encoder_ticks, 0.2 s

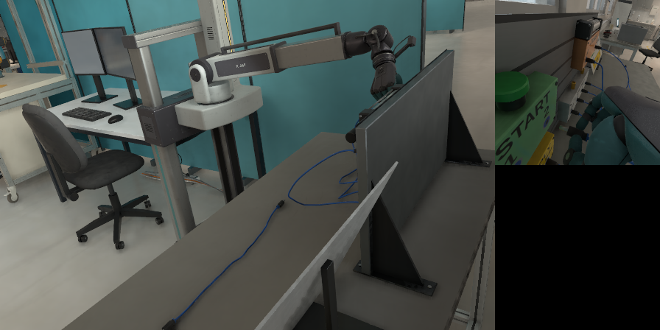R joints -10 97 234 -40 -75 105, 869 32 197, 47 7 -88, 14 -99 0, 0, tips 18 36 104, 19 59 104, 7 32 73, -8 29 66, -17 31 58. Torso joints 633. Base. Camera 1387 -1028 592, -69 59 -42, 69 70 -15
1932,3149,234,1597,1198,3243,0,18,36,104,19,59,104,7,32,73,-8,29,66,-17,31,58,633,0,0,2048

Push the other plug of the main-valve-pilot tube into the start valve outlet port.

1932,3148,252,1597,1200,3244,0,18,38,102,20,55,102,7,32,73,-9,29,64,-17,31,60,633,0,0,2048
